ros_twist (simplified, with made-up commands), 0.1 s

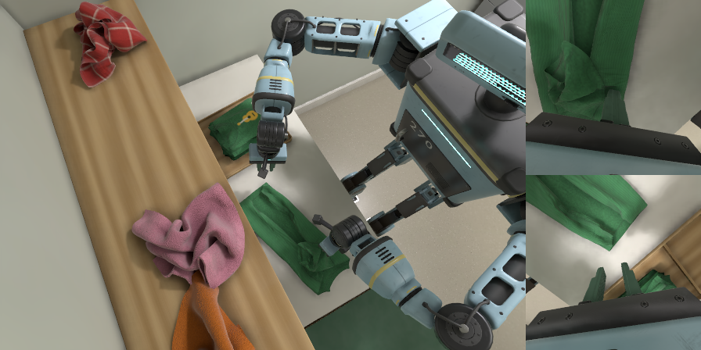R 497 -235 134, 8 3 -100, 89 -45 6, 29. L 422 76 33, 8 1 -100, -98 -19 -8, 0. Base. Camera 679 77 1044, -17 -30 -94, -88 47 0

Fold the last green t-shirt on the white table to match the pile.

right_twist: {linear: {x: 0.000, y: 0.000, z: 0.000}, angular: {x: 0.00, y: 0.00, z: 0.00}}
right_gripper: {position: 0.029}
left_twist: {linear: {x: 0.006, y: 0.000, z: -0.025}, angular: {x: 0.00, y: 0.00, z: 0.00}}
left_gripper: {position: 0.000}
cmd_vel: {linear: {x: 0.000, y: 0.000}, angular: {z: 0.00}}
